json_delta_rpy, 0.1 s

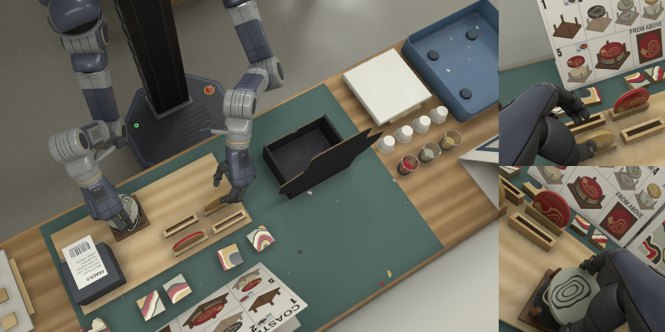R 475 -345 91, 1 0 -100, 100 0 1, 84, tips 15 -1 125, 24 99 127, 6 97 125, -10 42 56, -22 42 51. L 572 -94 133, 0 -50 -87, -100 0 0, 31, tips 15 -24 124, 23 -70 126, 7 -70 125, -10 -40 66, -21 -39 60. Base. Camera 888 -237 1211, -29 21 -93, 51 86 3

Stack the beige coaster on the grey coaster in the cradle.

{"right": {"position": {"x": 0.1, "y": -0.6, "z": 0.2}, "rotation": {"roll": 0.1, "pitch": 0.1, "yaw": 0.0}, "grip": 0.71}}
